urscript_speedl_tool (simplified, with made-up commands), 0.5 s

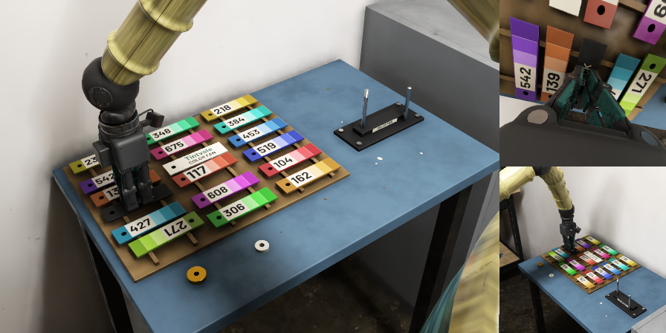R -229 681 751, 0 100 -1, 55 -1 -83, 11. Base. Camera 1500, -2 64 77, 100 3 0

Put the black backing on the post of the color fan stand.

speedl(in_tool([0.000, 0.010, -0.003, 0.00, 0.00, 0.00]), a=5)
rq_move(229)
set_base([0.000, 0.000, 0.000])
